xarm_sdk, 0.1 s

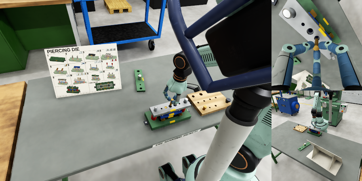R 292 91 160, 1 0 -100, -31 95 0, 12, tips 0 -15 145, 11 7 145, -12 7 145. Base. Camera -116 460 759, 64 -25 -73, -34 -94 3
arm.set_servo_cartesian([292.3, 90.8, 160.1, -179.7, 0.3, -162.2])
arm.set_gripper_position(71)
arm.move_thumb(0.0, -15.2, 144.9)
arm.move_index(10.9, 6.6, 144.6)
arm.move_middle(-11.9, 7.1, 144.6)
base.move(0.0, 0.0, 0.0)

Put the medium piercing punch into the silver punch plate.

arm.set_servo_cartesian([290.9, 92.3, 153.1, -178.3, -0.4, -162.2])
arm.set_gripper_position(0)
arm.move_thumb(0.0, -11.6, 142.8)
arm.move_index(6.0, 3.9, 141.6)
arm.move_middle(-7.0, 4.1, 142.2)
